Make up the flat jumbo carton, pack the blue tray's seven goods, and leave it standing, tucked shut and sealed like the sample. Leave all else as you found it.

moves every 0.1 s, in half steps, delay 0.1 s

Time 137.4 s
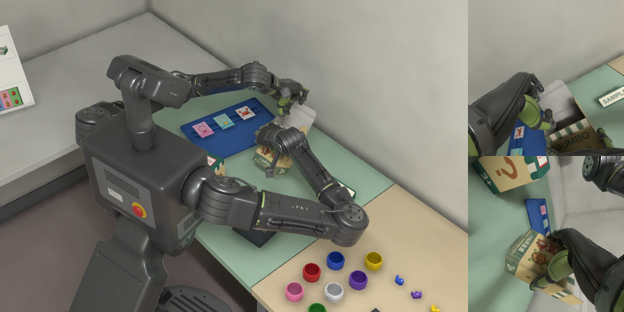C543 R532809595533581549420497560096t516488623i521605624m503601626r487600622l472605602e568776490 L545784613519598501426515434027t516482606i516424607m506456573r490459565l479461559e452772621

L423494574501506507500
L414504578501506507500r500500501
L411508581499506508500
L412510579499506508500
L417518573499506508500
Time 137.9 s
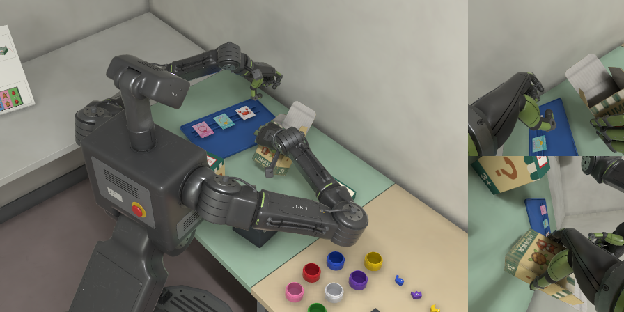C543 R532809595533581549420497560096t516488623i521605624m503601626r487600622l472605602e568776490 L525784630513599501422510438028t516483606i516423607m506456574r490460566l479461560e434772632

L425530567501506507500
R497498500 L436548558501506507500e426518513
L444564552501504507500
L449572545499504506500
L452576543500504503500
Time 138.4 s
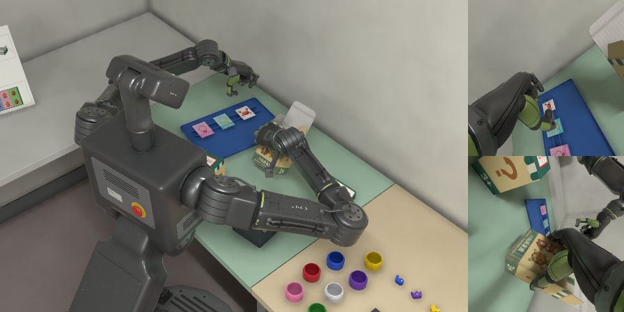C543 R532809595533581549420497560096t516488623i521605624m503601626r487600622l472605602e568777490 L505797649505600500418504442028t516483606i516423607m506456574r490460566l479461560e413777637

L452576543501504504500
L452574543
L454572542501502504500
L457568536501502504500
Rt498511503i501492503m501493501r500497501 L468550528500502503500
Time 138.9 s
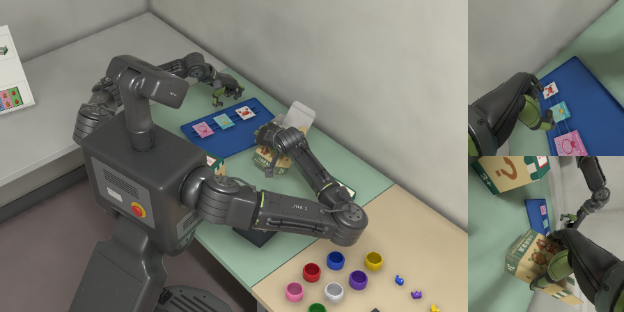C543 R531809595533581549420497560096t516488623i521605624m503601626r487600622l472605602e568777490 L492817660501600500417501445028t516483606i516423607m506456574r490460566l479461560e399785634

L478532517
L491514507501502502500
Ri500491502r500499500
L499496498500500500500
L499496498
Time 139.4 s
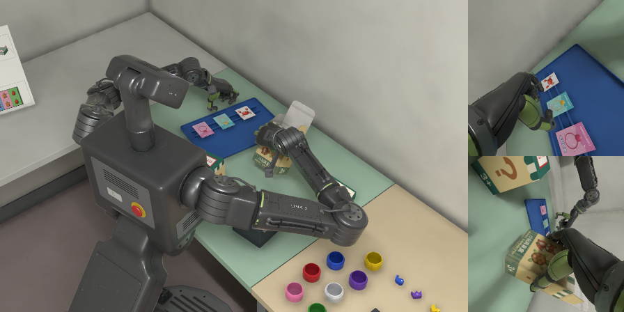C543 R531809595533581549420497560096t515486622i522606624m504601626r487600622l472605602e568777490 L488824664500600500416500446028t516483606i516423607m506456574r490460566l479461560e395787633

L499500498
Rt501513503i499493502m500493500r500498501 L500520500
L501542502500502500500
L501556502
L501556502502502499500
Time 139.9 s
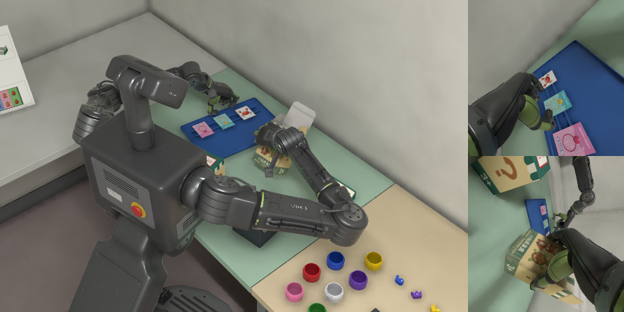C543 R531809595533581549420497560096t516489623i521605624m504601626r487600623l472605602e568777490 L488830664500600500415500447028t516483606i516423607m506456574r490460566l479461560e395789632

L500546500
L497534500
L499522498e502502499
L499514498
L500506500
